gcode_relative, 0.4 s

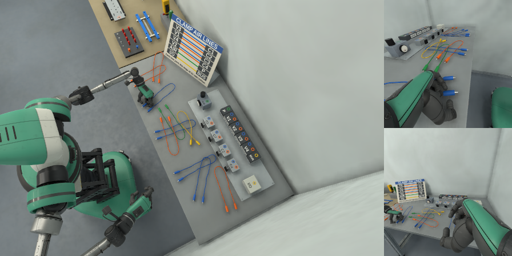R 410 -261 321, 8 71 -70, 98 9 20, 15, tips 17 26 106, 17 68 107, 6 44 75, -10 40 66, -21 39 59. L 483 312 -2, -34 -37 -86, -73 69 -1, 15, tips 17 -25 106, 17 -68 107, 6 -44 75, -10 -40 66, -21 -39 60. Base. Camera 577 -460 1425, 10 35 -93, 96 -27 0

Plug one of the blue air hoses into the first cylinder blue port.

T1 G91 G1 X0.0 Y0.0 Z0.0 A0.0 B0.0 C0.0 S15.2
T2 G91 G1 X0.0 Y0.0 Z0.0 A0.0 B0.0 C0.0 S8.5
T2 M100 (thumb) 0.1 -5.1 0.0
T2 M100 (index) 0.3 4.7 -0.5
